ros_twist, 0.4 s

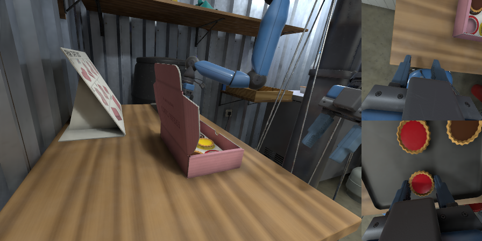R 357 -460 850, 20 -3 -98, -16 -99 0, 52. L 422 190 925, 40 -16 -90, -21 -98 8, 45. Base. Camera 834 295 1068, -51 -80 -32, -85 52 7

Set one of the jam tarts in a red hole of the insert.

right_twist: {linear: {x: 0.001, y: 0.003, z: 0.021}, angular: {x: 0.00, y: 0.00, z: 0.00}}
right_gripper: {position: 0.045}
left_twist: {linear: {x: 0.000, y: 0.000, z: 0.000}, angular: {x: 0.00, y: 0.00, z: 0.00}}
left_gripper: {position: 0.045}
cmd_vel: {linear: {x: 0.000, y: 0.000}, angular: {z: 0.000}}
